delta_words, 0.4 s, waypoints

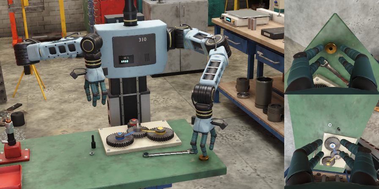R -198 572 1544, 0 100 0, -42 0 91, 43, tips 18 -30 131, 19 29 131, -19 29 131, -19 -29 131. L 204 750 1452, 0 100 0, -55 0 -83, 37, tips 19 27 131, 19 -27 131, -19 -27 131, -19 27 131. Base. Camera 796, -1 34 94, 100 4 0

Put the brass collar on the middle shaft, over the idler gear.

R right 0 close 1t500501500i500500500m500500500r500500500 L right 2 down 34 away 2 close 1t500501499i500499499m500500500r500500500 B500500500
